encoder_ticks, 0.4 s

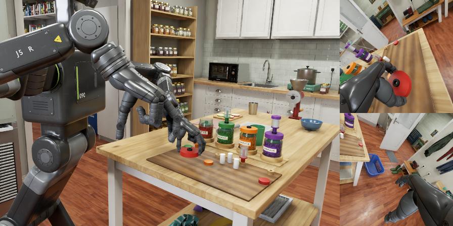R joints 71 81 -48 115 86 -77 18, 416 -364 315, 0 0 -100, 97 26 0, 91, tips 15 -6 124, 24 100 125, 6 100 125, -10 41 66, -21 39 60. L joints 80 60 -107 127 31 -64 85, 406 218 77, 0 0 -100, -100 1 0, 73, tips 15 -5 125, 24 -93 125, 6 -93 125, -10 -41 58, -21 -40 53. Torso joints 384. Base. Camera 596 -880 480, -24 95 -21, 97 25 3
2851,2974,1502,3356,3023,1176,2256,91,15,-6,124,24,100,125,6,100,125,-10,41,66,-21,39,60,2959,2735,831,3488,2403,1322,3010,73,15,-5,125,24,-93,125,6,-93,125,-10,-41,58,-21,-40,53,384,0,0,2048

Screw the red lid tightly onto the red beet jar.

2851,2974,1502,3356,3023,1176,2255,91,15,-6,125,24,100,125,6,100,125,-10,41,66,-21,39,60,3015,2829,871,3478,2502,1136,3188,58,17,-37,120,23,-75,126,6,-76,123,-11,-42,56,-21,-41,52,384,0,0,2048
